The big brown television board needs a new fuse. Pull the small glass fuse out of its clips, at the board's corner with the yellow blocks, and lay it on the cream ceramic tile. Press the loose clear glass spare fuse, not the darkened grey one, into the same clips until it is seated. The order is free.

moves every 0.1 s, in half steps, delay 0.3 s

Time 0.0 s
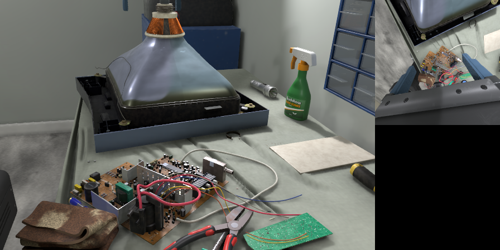C524 R480517451500600500598500522110

hold
R498506494500506500500
R494514485498514501488
R485530467496532501500
R475548447493550505477
R466564430491566504500
R463572422491576504490
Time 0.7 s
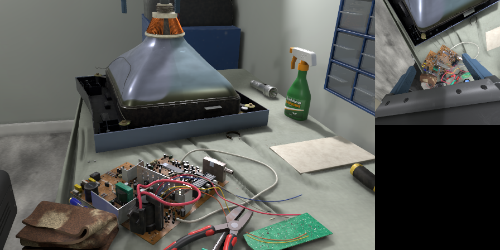C524 R479519450500600499599500515110

R461578416488582503500
R460578415487584501489
R461576416485582500500
R460576415484580498489
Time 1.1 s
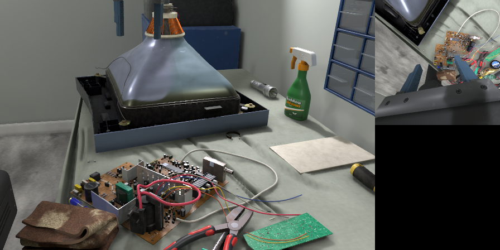C524 R472532435496600495595502468077

R461578416484582498500
R463574422483580496492
R468574429483574496500
R469576433483568496500
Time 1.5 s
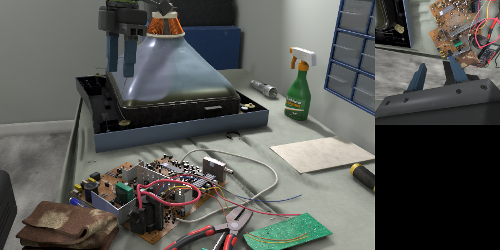C524 R465546420492599489566497425055

R471580436487556494500
R472588438490542495493
R474592444492532497500
R479588452492528497500
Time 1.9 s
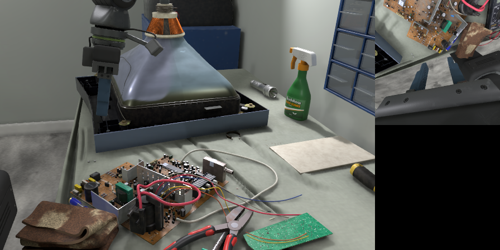C524 R458562405487598483519486403047

R482572464494524496500
R489546478497516497500
R495524487497508499500
hold
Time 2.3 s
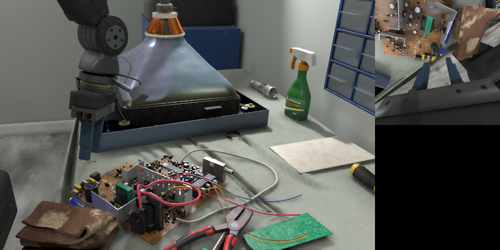C524 R452583392485597480490478403040

hold
R500502500
R500510500
R499522498
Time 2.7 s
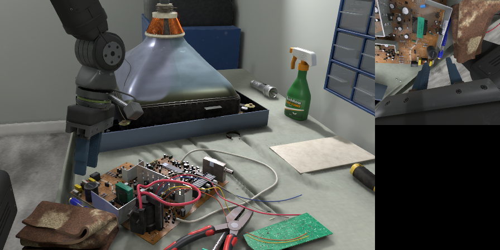C524 R451587390484597479485477404040

R501536497
R501546497500498500500
R500550500
R500548500
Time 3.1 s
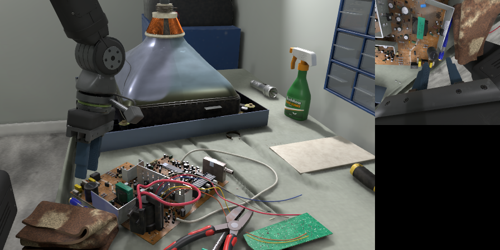C524 R451589390484597479485477404040

R501536502
R499524503
R497512503
R494506502
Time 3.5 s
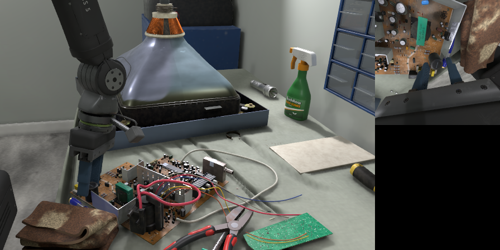C524 R451599389484597479486477404040

R494502500
R492502497
hold
R495500498
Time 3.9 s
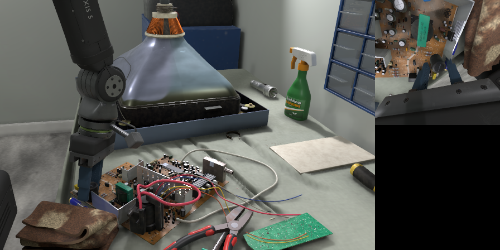C524 R451602390485597479486477404040

hold
hold
hold
hold
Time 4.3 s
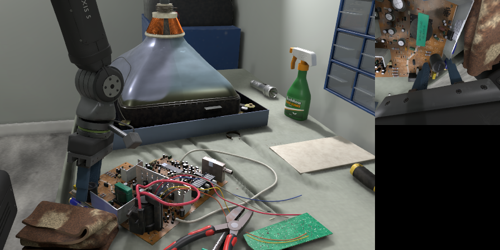C524 R450602390485597479485477404040

R498502501501500502496
hold
R499502503500500500500
hold
R499502503500500500496
hold
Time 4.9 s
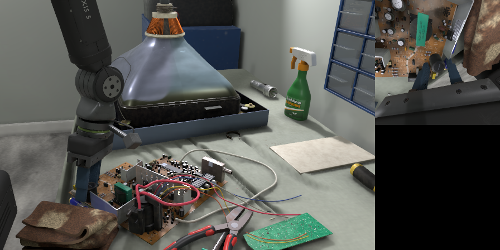C524 R450602390484597480486477404040

R499502503500500500496
hold
hold
hold
